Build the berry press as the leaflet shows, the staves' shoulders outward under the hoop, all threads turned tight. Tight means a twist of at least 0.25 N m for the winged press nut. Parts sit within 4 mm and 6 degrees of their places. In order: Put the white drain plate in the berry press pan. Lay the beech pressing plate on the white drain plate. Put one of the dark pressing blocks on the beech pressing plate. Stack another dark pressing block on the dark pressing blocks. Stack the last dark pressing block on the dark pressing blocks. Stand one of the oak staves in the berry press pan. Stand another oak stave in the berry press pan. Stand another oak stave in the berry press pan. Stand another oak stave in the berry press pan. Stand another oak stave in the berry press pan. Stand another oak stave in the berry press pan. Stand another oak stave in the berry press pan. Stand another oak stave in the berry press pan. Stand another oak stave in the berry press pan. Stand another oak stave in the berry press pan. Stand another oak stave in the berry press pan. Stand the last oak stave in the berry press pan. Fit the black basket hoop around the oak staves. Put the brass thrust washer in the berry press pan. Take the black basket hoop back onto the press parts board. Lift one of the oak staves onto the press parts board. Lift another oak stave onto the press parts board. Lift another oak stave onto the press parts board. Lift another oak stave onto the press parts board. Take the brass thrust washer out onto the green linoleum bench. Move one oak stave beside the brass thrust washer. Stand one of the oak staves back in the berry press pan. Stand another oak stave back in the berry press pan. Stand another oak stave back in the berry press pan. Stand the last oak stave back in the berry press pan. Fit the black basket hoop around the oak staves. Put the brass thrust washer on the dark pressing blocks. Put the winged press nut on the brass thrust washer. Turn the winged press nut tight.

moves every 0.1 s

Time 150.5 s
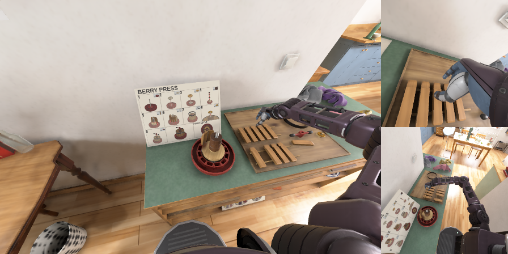C548 R591618372480598507533501594023t513515604i512564605m505537562r492534556l483533550e605550285

R536513512503543506500
R536513512504543505500
R535512512505543505500
R535512512506543504500
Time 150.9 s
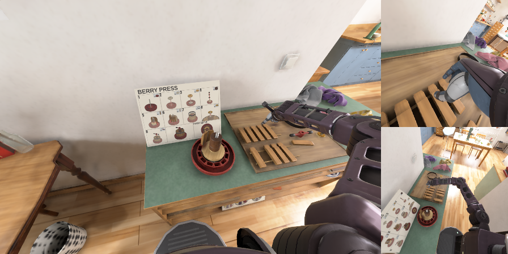C548 R606622378480595523579501562023t513515604i512564605m505537562r492534556l483533550e602554289

R532511511506539503500e481510523
R527510509505534502500
R520507507504526501500
R513505504502518500500
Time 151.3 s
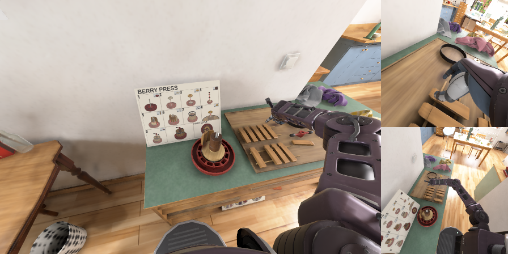C548 R616626382489593536597501525023t513515604i512564605m505537562r492534556l483533550e595557297

R506502502501509499500
R501500500
hold
R499499498500500500500
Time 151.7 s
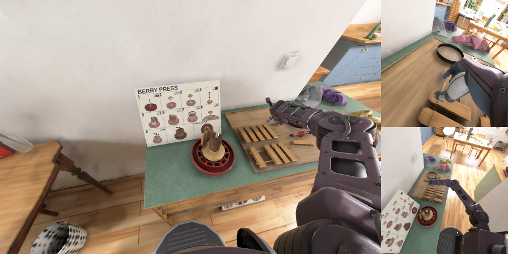C548 R617626382492593537598501520023t513515604i512564605m505537562r492534556l483533550e593559299

hold
R499499499
R497502501
R494507503500500499500
R492513506
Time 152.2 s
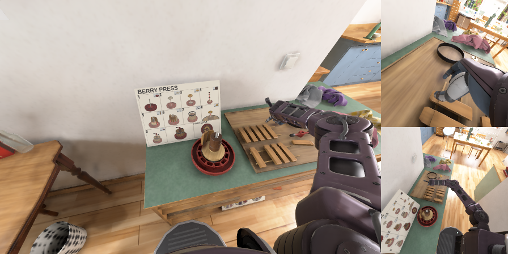C548 R616628383492593537598501520023t513515604i512564605m505537562r492534556l483533550e592559300

R490519507
R491520505501500499500
R494517500
R498511495
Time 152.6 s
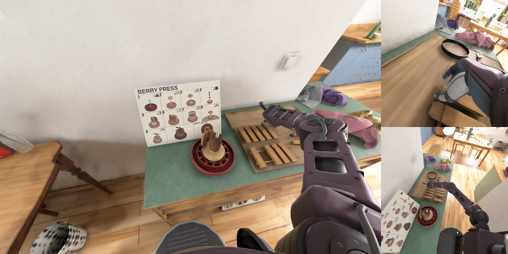C548 R614635385493593537598500520023t513515604i512564605m505537562r492534556l483533550e587565303

R501505491
R501502490
R500500492
hold
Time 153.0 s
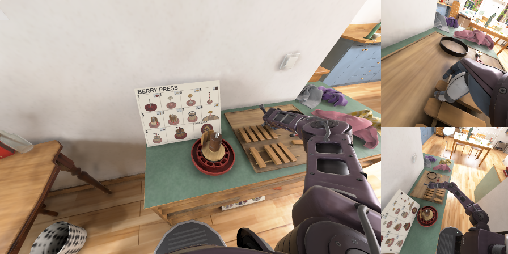C548 R614637383493593537598499520023t513515604i512564605m505537562r492534556l483533550e589564301

R500499498
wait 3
R499499498
R499499498499500500500t500505500i500495500
hold
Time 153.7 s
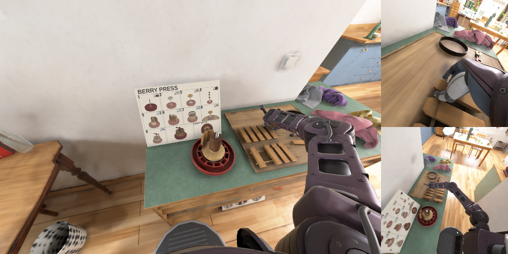C548 R614637382493593537598500520021t513516604i513563605m505537562r492534556l483533550e589564301

Rt500505500i500495500
Rt500504500i500495500
Rt500504500i500495500
Rt500504500i500494500
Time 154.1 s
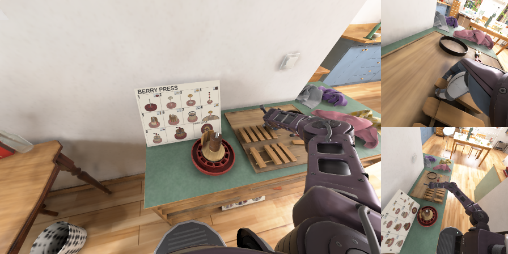C548 R614637382493593536598500520013t513521605i513557606m505537562r492534556l483533550e589564301

Rt500503499i501496499r500500499
Rm500500499r500500498l500500499
Rm500500498l500500498
R499496498r500500498
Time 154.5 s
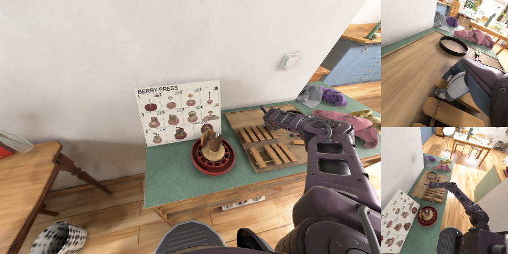C548 R614637382493593536598500520013t513521604i513556605m505537561r492534554l482533549e589564301

R499492498
R500486496
R500481495e509485494
R501475491499500500500
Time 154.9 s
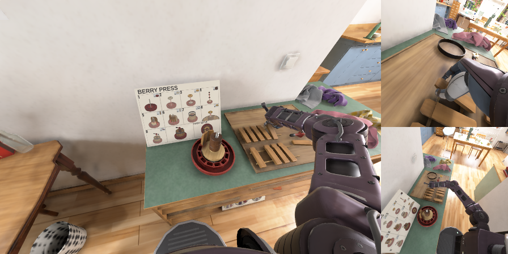C548 R614633381493593536598500520013t513521604i513556605m505537560r492534553l482533548e592561299

R501469488497499499500
R502465485494497499500
R502463483492495498500
R502461483489490497500
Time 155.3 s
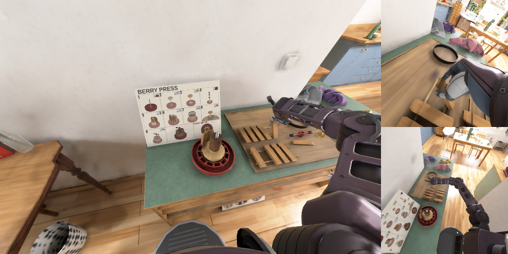C548 R616619375494596529597499524013t513521604i513556605m505537560r492534553l482533548e598554293

R502461484487485496500
R502463487486481496500
R501468489487481496500
R501475492490485496500
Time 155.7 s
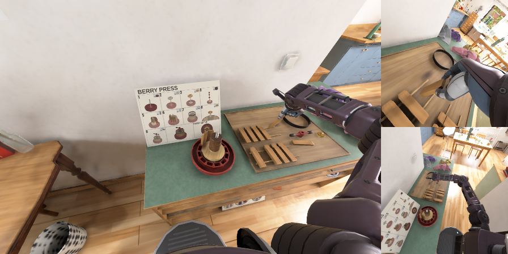C548 R617605370495599510589500546013t513521604i513556605m505537560r492534553l482533548e603548287

R500483494494489497500
R499491497497494498500
hold
Rt501503500i499498500m500500499l500500499
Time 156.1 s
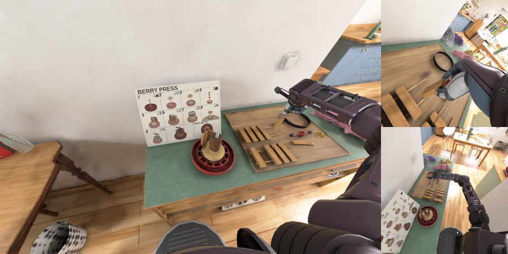C548 R617602369497600506585500553012t513521604i513556605m505537560r492534553l482533548e604547286

hold
hold
R494499498500496500500t501507498i501493498m500500499r499500499
R486498496500490500500t501512497i502488496m500500497r499500498l500501499
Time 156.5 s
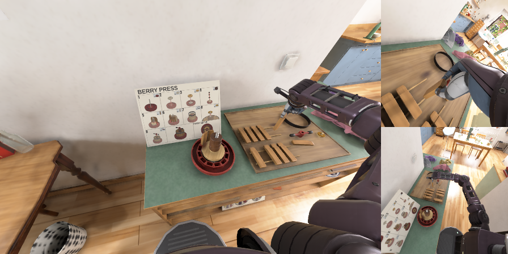C548 R616602368496600506583500555012t514522604i512556605m505537559r492534552l482533547e604547285

R475497493500481500500r500500498l500500498
R465497491500473500500t501513497i502488497r500500498l500500498e510499481
R456497488500466501500m500500498r500500498l500501498
R449496487501461501500m500500498r500500498
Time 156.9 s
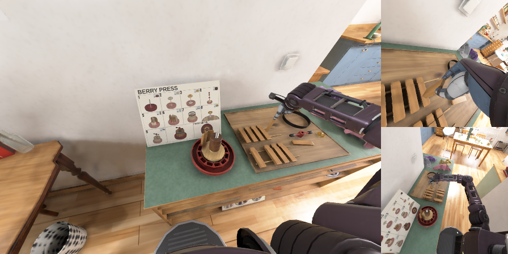C548 R602602365494600504557500582011t514523604i513556605m505537555r492534550l482534545e608547279

R445496486501457501500
R444496486500456501500t501512497m500501498r500501498l500501498
R445496487500457501500
R445497487500457502500
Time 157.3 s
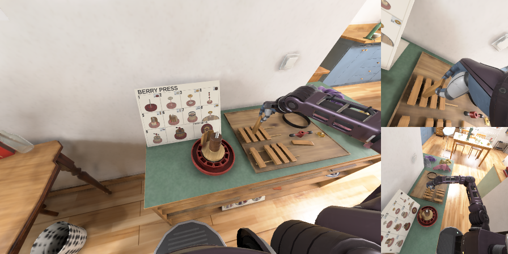C548 R581600360493600501504500600012t514523604i513556605m505538553r492535548l482535543e611549274

R444497487500457502500
R444496487500457502500
R444496487500456501500t500512497r500501499e491492516
R444496487499456501500
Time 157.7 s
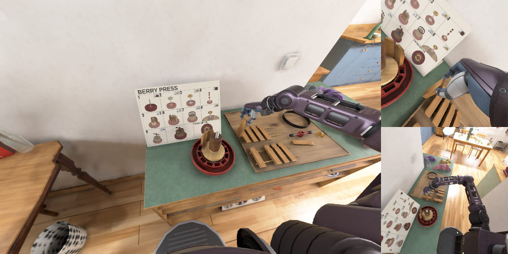C548 R560599354492600496449499586012t513523604i513556605m505538553r492535547l481535542e609548278

R444496488499457501500
R445497487499458501500
R450500488500462501500
R457503490500467501500
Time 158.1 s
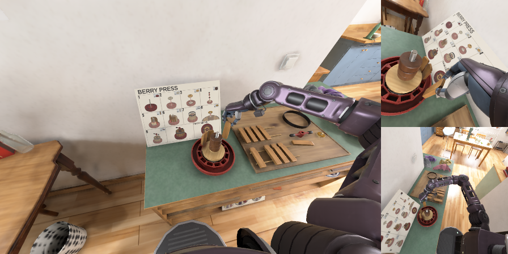C548 R543598350495600493415500553012t513523604i513556605m505538553r492536547l481535542e602545288

R467506493499477501500
R477508496499485501500
R487508498
R495507499
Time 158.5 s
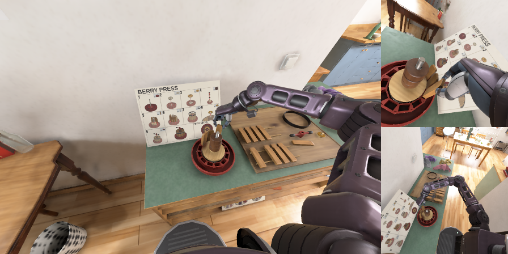C548 R533602348496599491405499531012t513523604i513556605m505538553r492536547l481535542e597547295

R498504499
R499502499500500500500
hold
hold
hold
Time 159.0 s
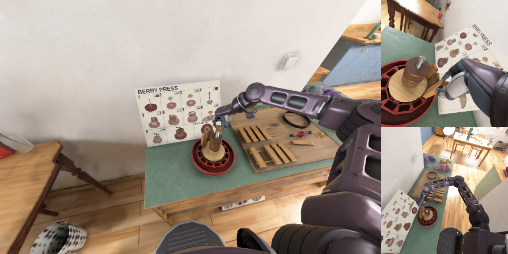C548 R533603348496599490405499531012t513523604i513556605m505538553r492536547l481535542e597547295

hold
R499501500
R499502501
R499503502
R499503501
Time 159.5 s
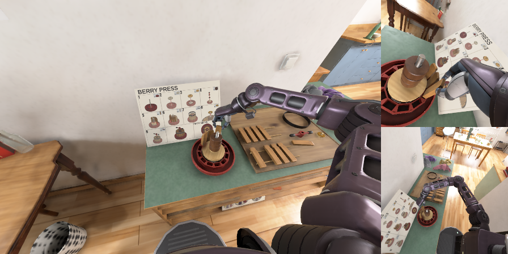C548 R533604349496599490405499531012t513523604i513556605m505538553r492536547l481535542e596548296

R499504500
R499504499
R499505499
R499505499
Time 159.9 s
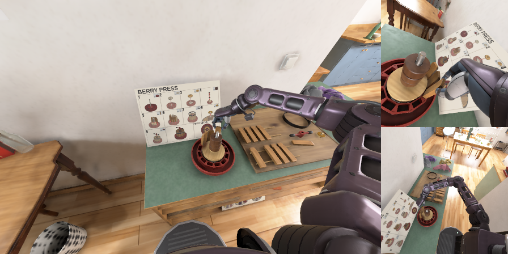C548 R533606349496599490405499531012t513523604i513556605m505538553r492536547l481535542e596548296

R499505498501500500500
R499504498502500500500
R500504497503500500500e501498499
R500505497e501498499
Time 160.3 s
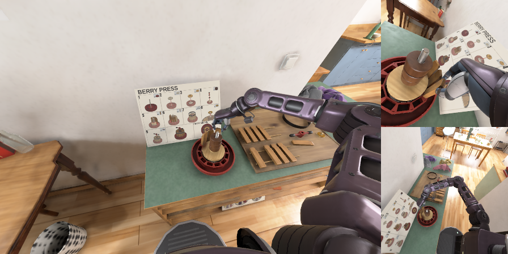C548 R533608349496600493405498531012t513523604i513556605m505538553r492536547l481535542e596549296

R499505497502500500500e501500499
R499504497
hold
hold
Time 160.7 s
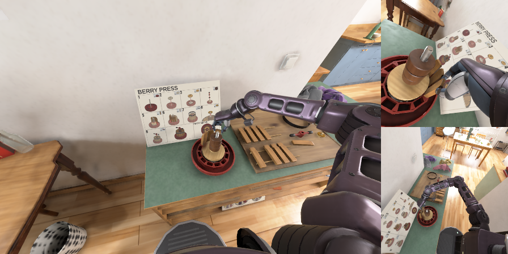C548 R533609348496600494405498531012t513523604i513556605m505538553r492536547l481535542e597549295

hold
Rt501506499i501493499
Rt500499500i500499500
Rt500498500i500502500
Rt500496500i500504500
hold
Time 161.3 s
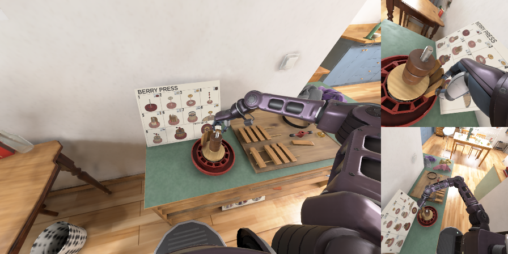C548 R533609348496600494405498531016t513520605i513558606m505538553r492536547l481535542e597549295

hold
hold
Ri500502500
R499498499
R499494499
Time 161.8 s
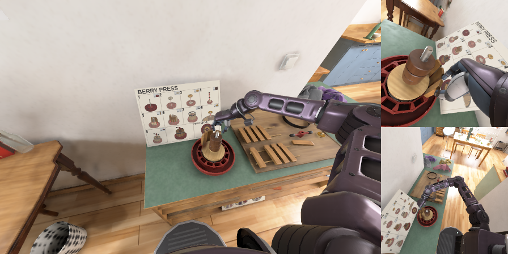C548 R533609348496600494405498531019t513518605i513560606m505538553r492536547l481535542e597549295

R500488500501501500500t500497500i500505500m500499503r500500502l500499503
R501483500501503500500m500500505r500499503
R506483502500508500500i500502500m500500505r500498506l501498505
R513486505499514500500m500500505r500499503l500499502
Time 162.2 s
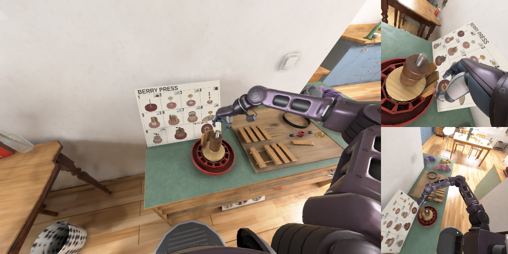C548 R535603349495600495407498538023t513515605i513565606m505538558r492534551l482533547e598547294

R522493509499523500500m500499504l501498503
R529502512499530500500m500499503r500500502
R534509514499536501500
R536512515499539501500m500500501l500500501
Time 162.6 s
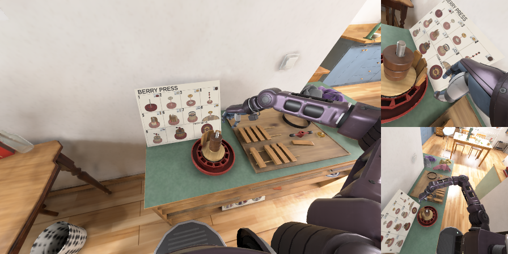C548 R546604354492600495430498572023t513515605i513564606m505536562r492534553l482532549e603547288

R537514515499540502500r500500502e509500486
R538514516499541502500
R538514516499541501500l500501501
R538514516499541501500
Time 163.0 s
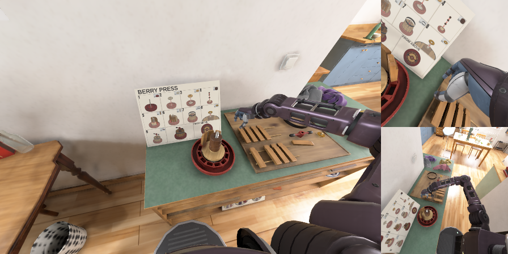C548 R561610361488599498477499597023t513515605i513564606m505537562r492534555l482533550e606547284

R538515516500541501500
R538514516501541501500
R538514516501541501500
R538514516501541501500e492504512
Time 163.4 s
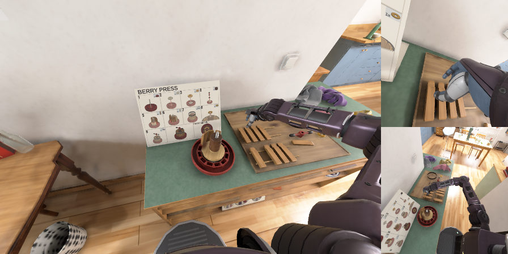C548 R576615367486599506531499595023t513515605i513564606m505537562r492534555l482533550e605550285

R538515516501541501500e489503517
R538515515501541501500e486503520
R537515515501541501500
R537515515501541501500
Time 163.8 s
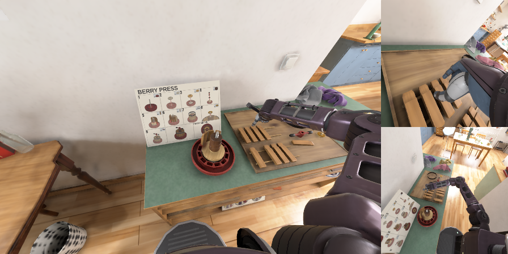C548 R591621374489598514575499566023t513515605i513564606m505537562r492534555l482533550e600551292

R534513515501538500500
R531511513501535500500
R524509510501527500500
R517507507501520500500
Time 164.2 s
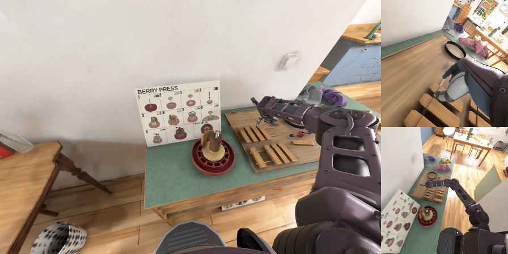C548 R602625379495598518596500529023t513515605i513564606m505537562r492534555l482533550e591555300

R509504504501511499500
R503501501500505499500
hold
hold
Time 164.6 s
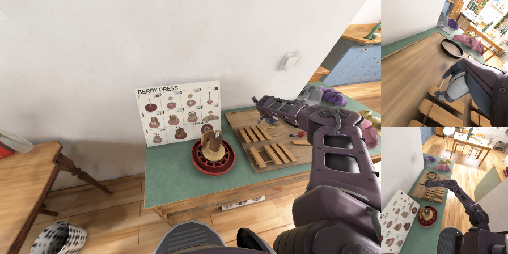C548 R604626380496598519598499522023t513515605i513564606m505537562r492534555l482533550e588557303

R499504502
R498510505
R497518508
R497521508
